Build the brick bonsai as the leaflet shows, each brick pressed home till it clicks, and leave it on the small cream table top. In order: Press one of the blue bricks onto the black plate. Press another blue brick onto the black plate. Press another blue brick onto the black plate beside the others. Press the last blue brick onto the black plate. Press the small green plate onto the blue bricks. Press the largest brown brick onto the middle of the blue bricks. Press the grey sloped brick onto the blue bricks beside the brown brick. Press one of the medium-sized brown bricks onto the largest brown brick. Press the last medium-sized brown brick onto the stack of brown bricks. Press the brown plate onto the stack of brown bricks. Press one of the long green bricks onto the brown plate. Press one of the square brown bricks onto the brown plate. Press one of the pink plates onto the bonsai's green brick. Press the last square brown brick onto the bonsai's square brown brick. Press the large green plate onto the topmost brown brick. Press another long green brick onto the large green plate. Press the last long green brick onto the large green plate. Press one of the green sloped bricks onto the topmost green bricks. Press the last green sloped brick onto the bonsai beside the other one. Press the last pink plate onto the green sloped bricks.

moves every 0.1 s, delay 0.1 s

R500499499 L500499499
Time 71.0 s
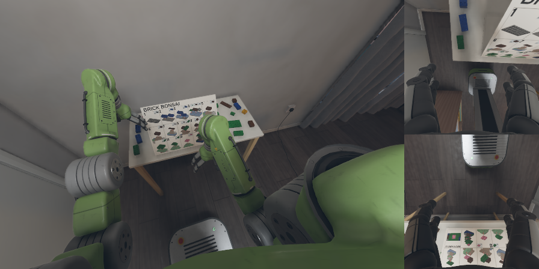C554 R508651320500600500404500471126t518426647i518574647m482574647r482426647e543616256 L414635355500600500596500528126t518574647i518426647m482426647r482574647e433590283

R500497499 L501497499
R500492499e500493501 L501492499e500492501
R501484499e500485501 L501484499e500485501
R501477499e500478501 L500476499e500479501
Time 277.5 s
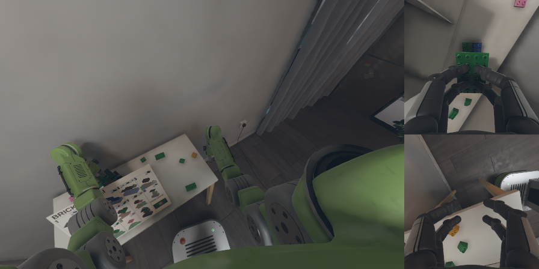C554 R513712359499600500519500402044t518470647i518530646m482530647r482470647e534638286 L363692318498600498418500557009t518511646i518486647m482488647r482513647e416629263

L505520494i500535479m500533480
L506523494t500477487r500466479
L498501500500500500500t500476487i500536478m500534479r500464478
L499501500499500498500t500475486
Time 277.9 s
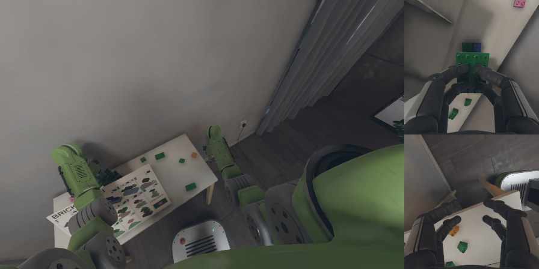C554 R512712359499600500519500402044t518470647i518530646m482530647r482470647e533638287 L363692318498600499418499557009t518512646i518487647m482488646r482513647e416630263

L498501501i500537477m500534478r500464477
hold
hold
hold
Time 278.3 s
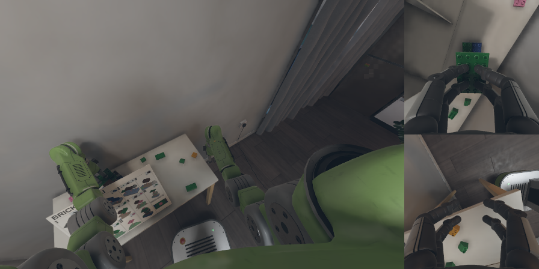C554 R513712358500600499519499402044t518470647i518530646m482530647r482470647e535638285 L364691318499600498418500557009t518512646i518487647m482488646r482513647e417629262

L502500498499500499500
L502500498m500535477r500463476
Lt500477487i500535479m500532480r500466479
Lt500481490i500530484m500528485r500471484
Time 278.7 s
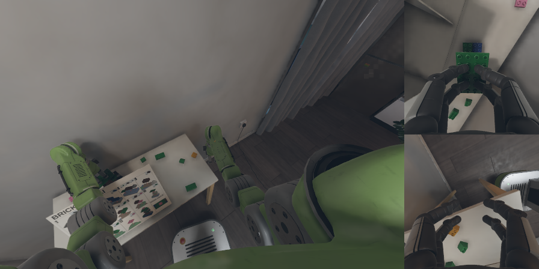C554 R513712358500600499519499402044t518470647i518530646m482530647r482470647e535638285 L364692318499600497418501557009t518512646i518487647m482488646r482513647e417629262

Lt500478488i500533481m500531482r500468481
Lt500475487i500536478m500534479r500464478
Lt500475485i500537476m500535477r500463476
L501499499t500481490i500529484m500527484r500471484
Lt500494497i500512495m500510495r500488495
L501498499t500504500i500499499m500497499r500502499
L501497499t500505501i500497500m500495500r500504500
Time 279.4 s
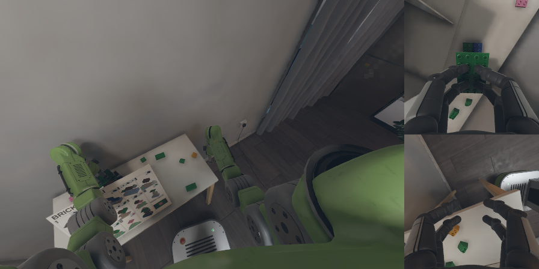C554 R513712358500600499519499402044t518470647i518530646m482530647r482470647e535638285 L364692317500600497418502557009t518512646i518487647m482488646r482513647e417629262

L500495500t500506501i500496500r500504500
L500492500t500503500
L501489499t500501500r500501500
L501487499t500499500
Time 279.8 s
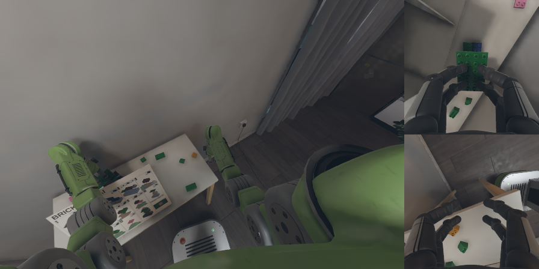C554 R513712358500600499519499402044t518470647i518530646m482530647r482470647e535638285 L364689317500600497418501557018t518517646i518483647m482483646r482517647e417628262

L501490499
hold
Li500501500
hold
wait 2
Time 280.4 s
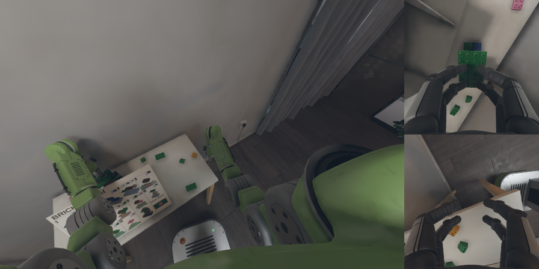C554 R513712358500600499519499402044t518470647i518530646m482530647r482470647e535638285 L364686317500600497418502557016t518516647i518484647m482483646r482517646e417628262

L508493501t500506500i500494500m500495500r500506500
L517484503t500512500i500488500m500489500r500511500
L529474505501501500500t500516500i500483500m500484500r500516500
L539466506t500515500i500484500m500484500r500516500
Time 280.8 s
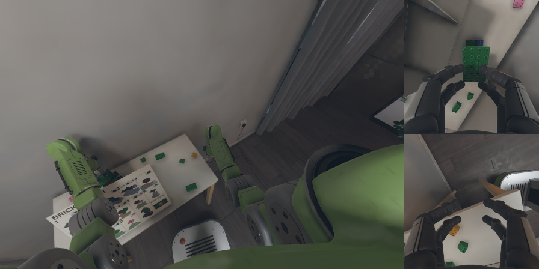C554 R513712358500600499519499402044t518470647i518530646m482530647r482470647e535638285 L371681319500600498418501557037t518527647i518474647m482474646r482526647e421628261

L548461508500502500500r500511500
L552460510500504500500
Re500501502 L555462510500505499500e521482498
Re500502501 L557465509500505499500e522474496
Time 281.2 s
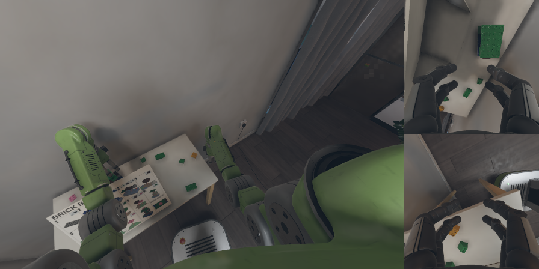C554 R513712358500600499519499402044t518470647i518530646m482530647r482470647e535639285 L391665323499600499421500561056t518536647i518464647m482464646r482536647e430624260

L559469508500506499500
L561474507500508499500
L563481506500509499500
L566487504500509498500
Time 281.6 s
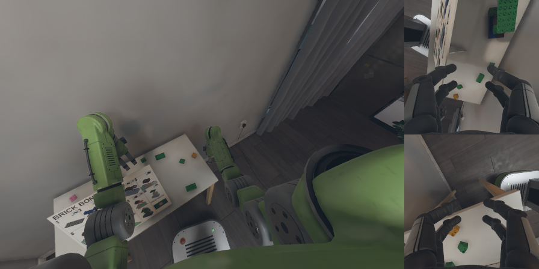C554 R513713358500600499519499402044t518470647i518530646m482530647r482470647e535640285 L417654326498600499428499569056t518536647i518464647m482464646r482536646e439618257

L567497502500510498500
L566507499500512499500
L563518496500512499500
L560527493500512499500
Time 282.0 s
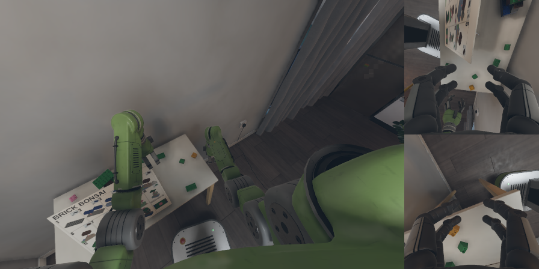C554 R513713358500600499519499402044t518470647i518530646m482530647r482470647e534640285 L444657326499600500440500580056t518536647i518464647m482464646r482536646e447620254

L555535491500512499500
L551541489500511499500
L545547488500510499500
L540551487501509499500
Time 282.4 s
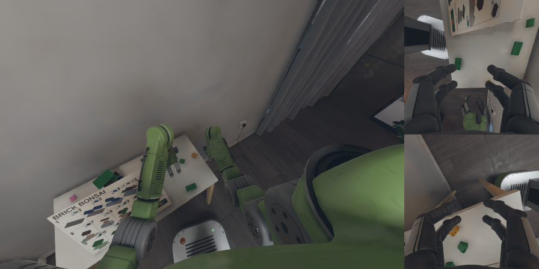C554 R513713359499600499519499402044t518470647i518530646m482530647r482470647e534640285 L466674322499600499453500588057t518536647i518464647m482464646r482536646e452632250

L535554486501508499500
L530556485501507499500
L524555487
L518550489
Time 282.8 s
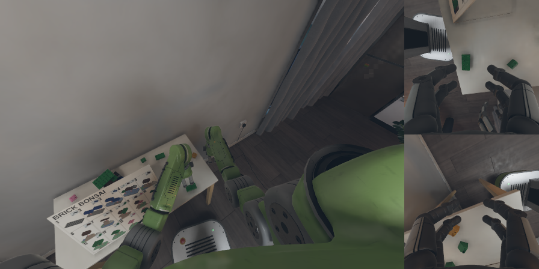C554 R513713359499600499519500402044t518470647i518530646m482530647r482470647e534640285 L479697317499600500462500593057t518536647i518464647m482464646r482536646e454641244

L511540492
L505530495
L502521498
L501514498500501499500
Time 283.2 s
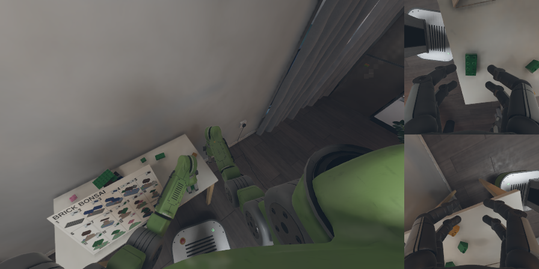C554 R513713359499600499519499402044t518470647i518530646m482530647r482470647e534640285 L482711315499600500462500592057t518536647i518464647m482464646r482536646e454643243

L500508499
L500505499
hold
L500500499
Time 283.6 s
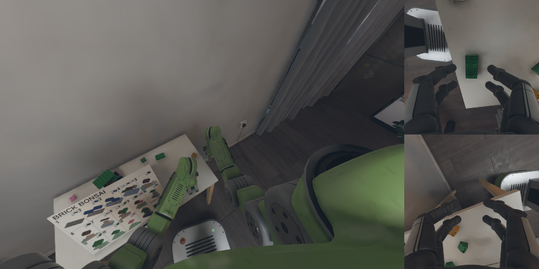C554 R513713359499600499519499402044t518470647i518530646m482530647r482470647e534640285 L483714315500600500463500593057t518536647i518464647m482464646r482536646e454643243

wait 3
L499500499
L498500499
hold
hold
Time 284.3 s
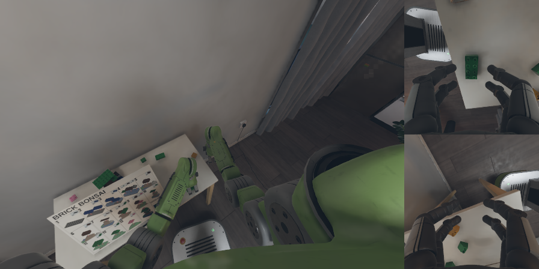C554 R513713359499600499519499402044t518470647i518530646m482530647r482470647e534640285 L482714315500600500463500593057t518536647i518464647m482464646r482536646e454644243

hold
Re500507500 L500506499500499500500t500495500i500505500m500505500r500495500e500508500
L499513498
L499517498t500495500i500505500r500495500
L499517499t500495500i500505500m500505500r500495500
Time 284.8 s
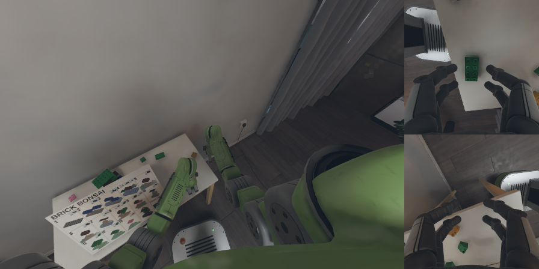C554 R513711359499600500519500402044t518470647i518530646m482530647r482470647e534640285 L482715315500600500462500592049t518532647i518467647m482467646r482533647e454644243

L499516499t500495500i500505500m500505500r500495500
R500500499 L500513499t500495500i500505500r500495500
L500509499t500495500i500505500m500505500r500495500
L500505499t500495500i500505500m500505500r500495500
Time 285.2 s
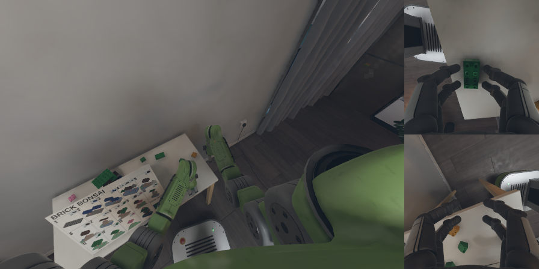C554 R513711359499600499519500402044t518470647i518530646m482530647r482470647e534640285 L482722314500600499462500592038t518527647i518473647m482472646r482528647e454644244

Lt500495500i500505500r500495500
L500500499t500495500i500505500m500505500r500495500
Lt500495500i500505500m500504500r500495500
Lt500500499i500501500m500505500r500495500
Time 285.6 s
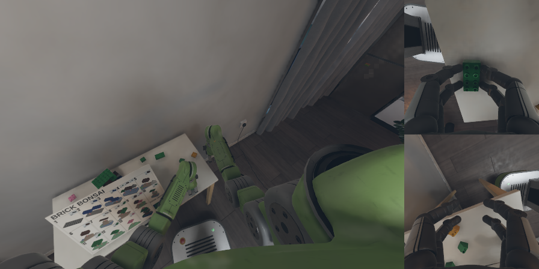C554 R513711359499600499519500402044t518470647i518530646m482530647r482470647e534640285 L482723315500600500462500593028t518522647i518477647m482477647r482522647e454644244

Lt500493497i500510496m500509497r500491497
Lt500481492i500527489m500525490r500475489
Lt500471487i500539479m500538480r500462479
Lt500469485i500542477m500540478r500460477
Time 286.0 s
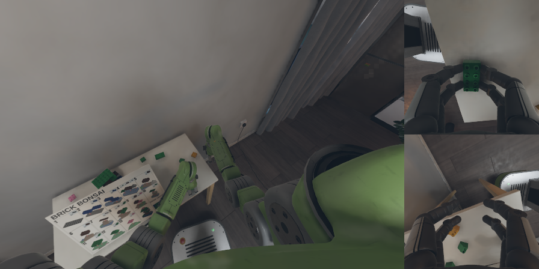C554 R513711359499600499519499402044t518470647i518530646m482530647r482470647e534640285 L482723314500600500462500592025t518520646i518479646m482479646r482520646e454644244

hold
Lm500540478
L499498499t500471485i500542476
L499492502
L498483506500501500500
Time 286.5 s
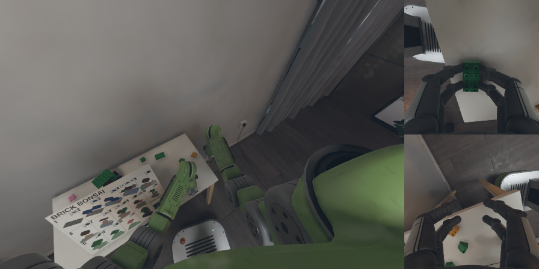C554 R513711359499600499519499402044t518470647i518530646m482530647r482470647e534640285 L482722315500600500462500592025t518519646i518479646m482479646r482520646e454644244

L494473518501504500500
L487466530500507500500
L478464538500510500500
L469464541500511501500
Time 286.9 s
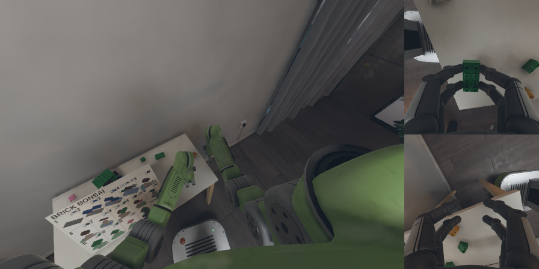C554 R513711359499600499519500402044t518470647i518530646m482530647r482470647e534640285 L476709327500600500471500596025t518519646i518479646m482479646r482520646e455641252

L460466538500511501500
L454468533500511501500
L449471527500512501500
L446472522500512501500
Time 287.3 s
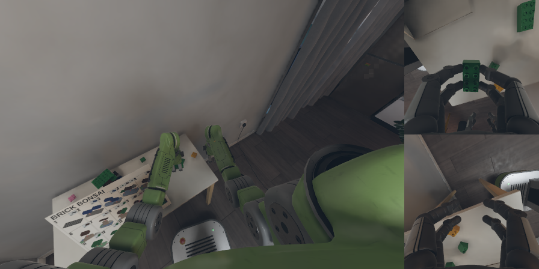C554 R513711358499600499519499402044t518470647i518530646m482530647r482470647e534640285 L458695341500600500487500599024t518519646i518479646m482479646r482520646e451635264

L442474516500512500500
L440476511500512500500
L439478505500511501500
L438480501500511501500
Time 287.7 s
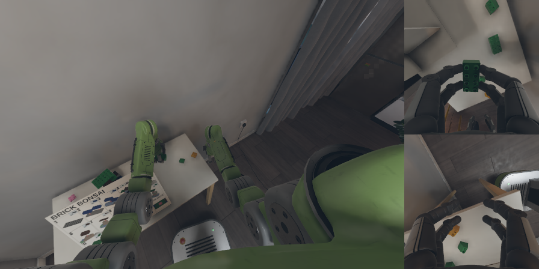C554 R513711358499600499519499402044t518470647i518530646m482530647r482470647e535640285 L432685347500600500504500600024t518519646i518479646m482479646r482519646e442629270

L437482496500512501500
L437485492500512501500
L438487487500512501500
L438489483500512501500
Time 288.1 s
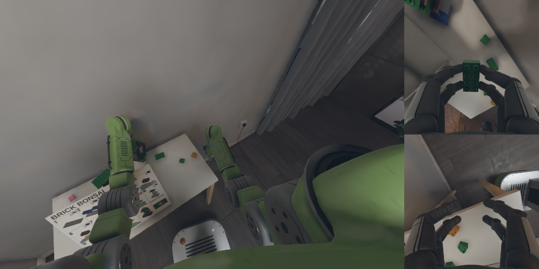C554 R513711358499600499519499402044t518470647i518530646m482530647r482470647e535640285 L406679344500600500521500598024t518519646i518479646m482479646r482519646e432625272

L439493477500512501500
L441496473500512501500
L443501468500513501500
L447504465500513500500
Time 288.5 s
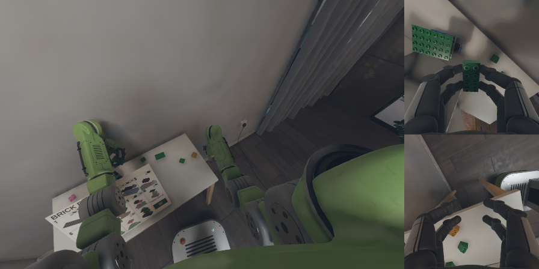C554 R513711358499600499519499402044t518470647i518530646m482530647r482470647e535640285 L380677333499600500539500592024t518519646i518479646m482479646r482519646e422623268

L455509464500512500500
L465512466500511501500
L477513471500509501500
L487512477500507501500
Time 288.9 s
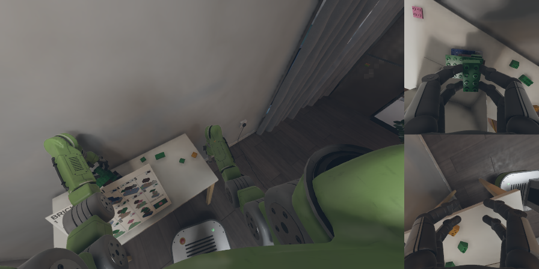C554 R513711358500600499519500402044t518470647i518530646m482530647r482470647e535640285 L364682320500600500553500585024t518519646i518479646m482479646r482519646e417624262

L494509485500504501500
L498507490499502501500
L499505494
L500503496
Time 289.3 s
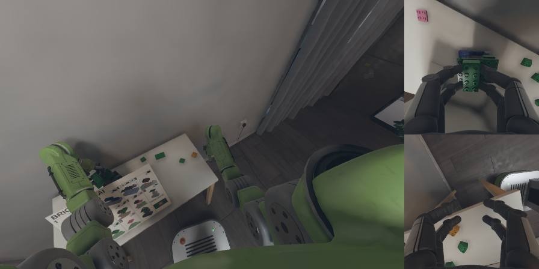C554 R513711358500600499519500402044t518470647i518530646m482530647r482470647e535640285 L362686315499600500557501582024t518519646i518479646m482479646r482519646e417625260

L501501498
hold
L501499499
hold
Lt500472486m500540477
hold
L501499499500501500500
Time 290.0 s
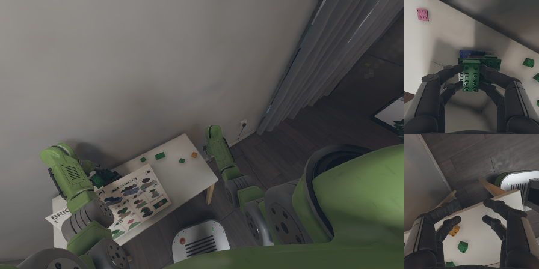C554 R513711358500600499519499402044t518470647i518530646m482530647r482470647e535640285 L362687315499600500557501582024t518519646i518479646m482479646r482520646e417626260

L502499499
hold
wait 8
L501500500
L501502500
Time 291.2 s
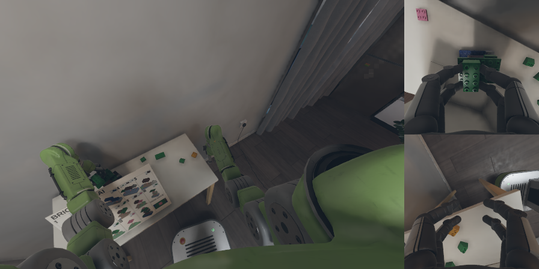C554 R513711358500600499519500402044t518470647i518530646m482530647r482470647e535640285 L362687315499600500557501582024t518519646i518479646m482479646r482520646e417626260

L501503499
L501504499
L501505499
L502505499
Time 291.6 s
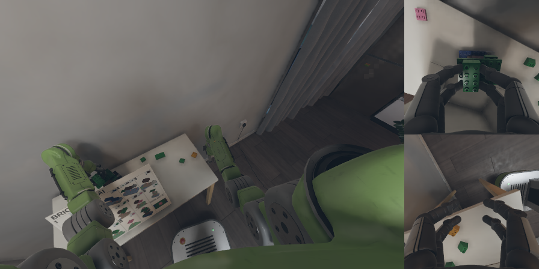C554 R513711358500600499519499402044t518470647i518530646m482530647r482470647e535640285 L362689315499600499557501582024t518519646i518479646m482479646r482520646e417626260

L502505498
L503507498
L503509497
L503511497
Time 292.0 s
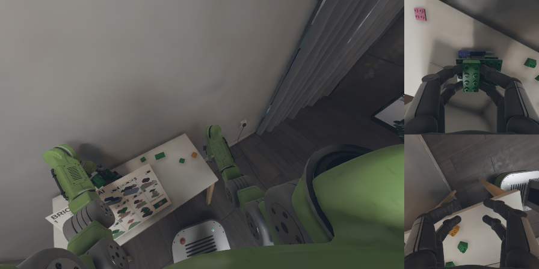C554 R513711359499600499519500402044t518470647i518530646m482530647r482470647e534640285 L362689315498600500557501582024t518519646i518479646m482479645r482519645e417627260

L504513496
L504515496
L505517495
L505516495
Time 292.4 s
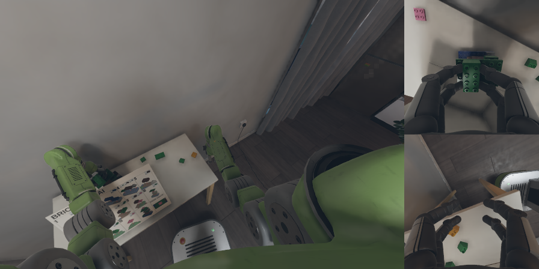C554 R513711359499600499519500402044t518470647i518530646m482530647r482470647e534640286 L361690315498600501557501582024t519519646i518479646m482479645r482519645e416627260

L505519494
L505521494
L499501500500500500500
Li500541477m500539479
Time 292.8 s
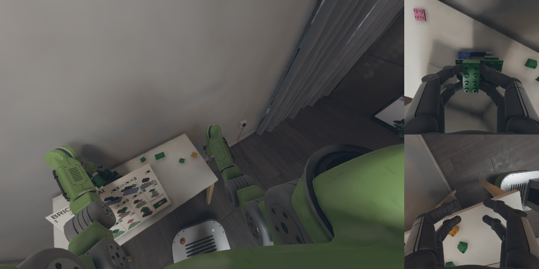C554 R512711359499600499519500402044t518470647i518530646m482530647r482470647e533640286 L361690316497600501557501582024t519519646i518479646m482479645r482519645e416627260

hold
hold
hold
hold
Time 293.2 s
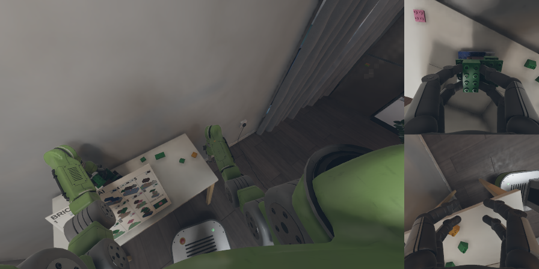C554 R513711359500600499519499402044t518470647i518530646m482530647r482470647e535640285 L362690315497600501557501582024t518519646i518479646m482479645r482519645e417627259

L501501498
hold
hold
Lt500485494i500523491m500522492r500479492
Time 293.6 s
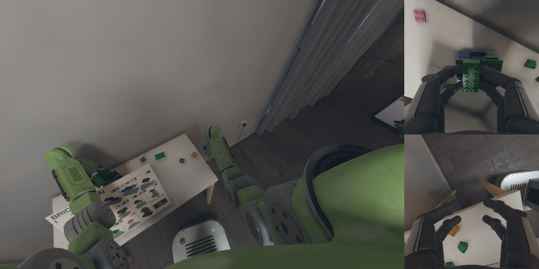C554 R513711358500600499519499402044t518470647i518530646m482530647r482470647e535640285 L362690315498600501557501582024t518519646i518479646m482479645r482519645e417627259

L501502498t500499500i500501500m500501500r500499500
Lt500501500i500499500m500499500r500501500
Lt500501500i500499500m500499500r500501500
L501502498t500501500i500499500m500499500r500501500
L501500498t500502500i500498500m500498500r500501500
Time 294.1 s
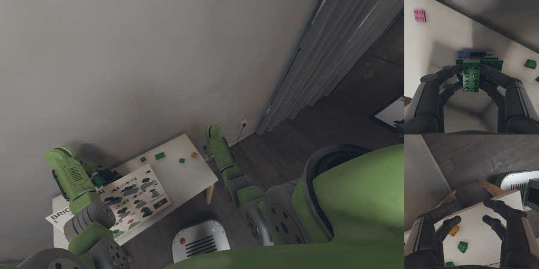C554 R513711359499600499519500402044t518470647i518530646m482530647r482470647e535640285 L361690315497600501557501582029t518522646i518476646m482476645r482522646e417627259

L501496498t500507500i500493500m500493501r500507501
L501493499t500509500i500494500m500492501r500509501
L501488499500500500500t500506500m500495501r500507501
L502484499500500499500m500499500r500503500
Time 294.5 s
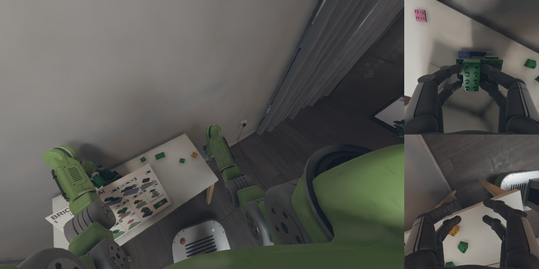C554 R513711358500600499519499402044t518470647i518530646m482530647r482470647e535640285 L362688315497600501557501582042t518529646i518471646m482470646r482528646e418627259

L504479502499497499500
L508475506499493499500
L517477512499488498500
L525483516500484498500
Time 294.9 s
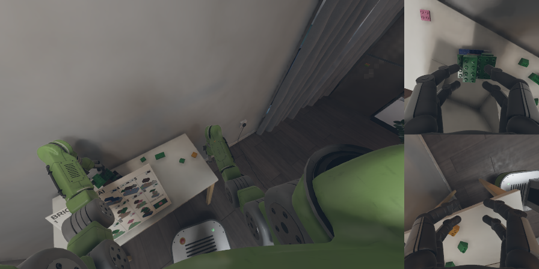C554 R513711359500600499519500402044t518470647i518530646m482530647r482470647e535640285 L364680317499600500551500586044t518530646i518470646m482470646r482530646e418624261

L525489516500487499500
L520494513500492500500
L512496507
hold
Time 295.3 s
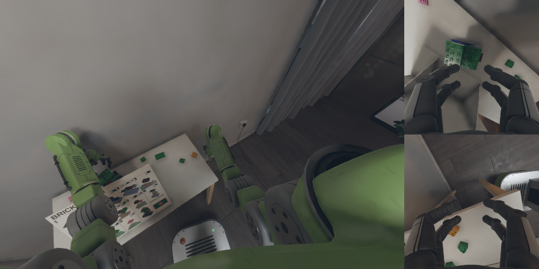C554 R513711358500600499519499402044t518470647i518530646m482530647r482470647e535640285 L373676323500600500537500593044t518530646i518470646m482470646r482530646e421624263

hold
L500500499
hold
B502507506
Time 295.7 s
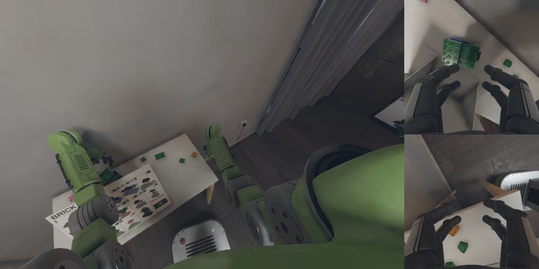C554 R513711358500600499519500402044t518470647i518530646m482530647r482470647e535640285 L374676323500600500537500593044t518530646i518470646m482470646r482530646e421624263

B506518515
L498500499 B511531526
B515541534
B517550542
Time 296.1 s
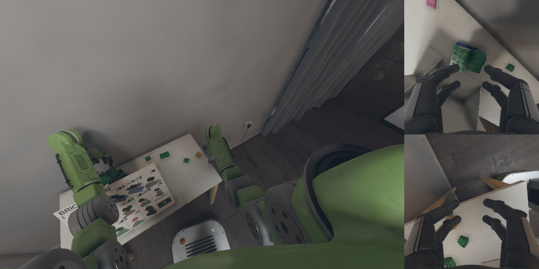C554 R511711359499600499519500402044t518470647i518530646m482530647r482470647e527640286 L371675323499600500537500593044t518530646i518470646m482470646r482530646e413623262

L495502499500500499500 B518555546
B518557547
B518554545
B516549541
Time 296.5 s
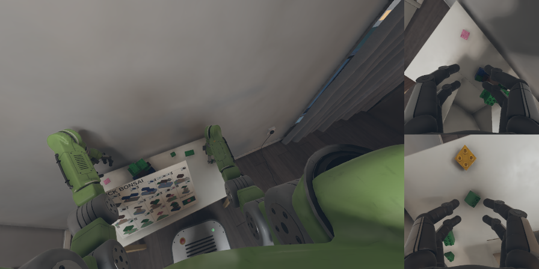C554 R514711358500600499519499402044t518470647i518530646m482530647r482470647e532640284 L374676323501600500537500593044t518530646i518470646m482470646r482530646e419623261

B513540534
B510530525
B506518515
hold
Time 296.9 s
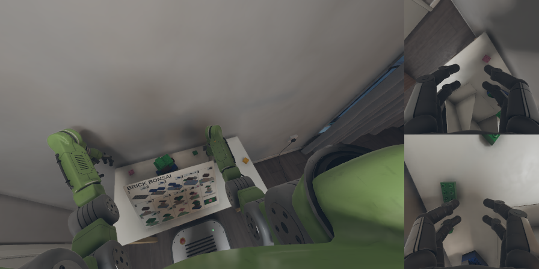C554 R515711358500600499519499402044t518470647i518530646m482530647r482470647e537640285 L375676323501600500537500593044t518530646i518470646m482470646r482530646e423623263

hold
hold
hold
hold
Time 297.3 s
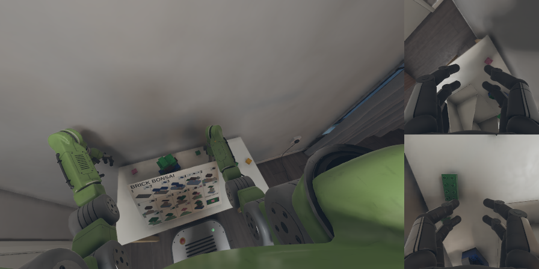C554 R513711358499600499519500402044t518470647i518530646m482530647r482470647e534640285 L373675323500600500537500593044t518530646i518470646m482470646r482530646e420623263

hold
hold
hold
hold
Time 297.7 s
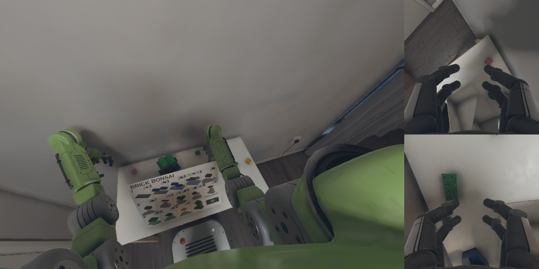C554 R514711358500600499519499402044t518470647i518530646m482530647r482470647e536640285 L374676323500600500537500593044t518530646i518470646m482470646r482530646e421623263

hold
R504498505t500502500i500499500m500498500r500502500 L507503503500501500500t500499500i500501500m500501500r500499500
R507496512t500503499i500496499m500496499r500505499 L512511508500503500500t500498500i500504500m500504500r500496500
R510495521500501500500t500511497i500485496m500485496r500516495 L520521514500510500500t500488497i500518495m500518495r500482495
